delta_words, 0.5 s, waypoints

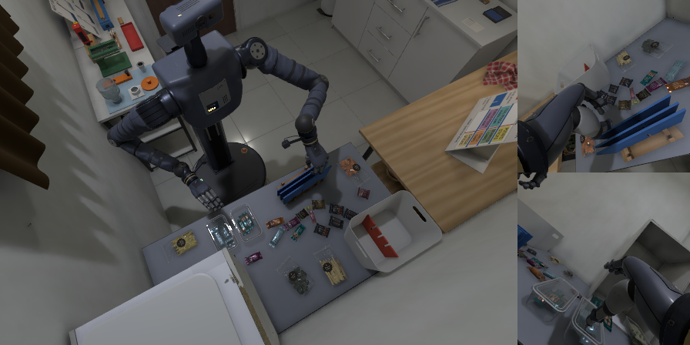R -224 1121 356, 51 62 -60, 47 -78 -40, 96, tips 15 -12 123, 21 106 124, 4 106 125, -13 107 122, -28 104 102. L 193 1033 479, 0 100 0, -56 0 83, 15, tips 15 -32 124, 23 -62 125, 6 -62 125, -10 -40 66, -22 -40 59. Base. Camera 1274, -3 91 41, 100 3 0

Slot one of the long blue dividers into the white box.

R right 1 down 1 near 1 tipaway 0t500500500i500500500r500500500 L right 1 down 1 near 2 tipaway 0 close 1t500500500i500500500m500500500r500500500l500500500 B456500501
